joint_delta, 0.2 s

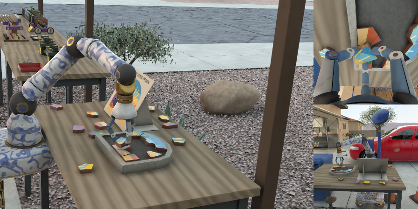R joints 12 39 -62 85 34 77 -50, 369 -383 85, 0 0 -100, 89 -45 0, 39, tips 0 -29 146, 22 13 146, -25 14 146. Torso joints 416. Base. Camera -161 -1830 709, 40 87 -30, 92 -40 6

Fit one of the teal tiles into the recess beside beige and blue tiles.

R504538484457534528596485t500516494i481489490m520486490 B500500500
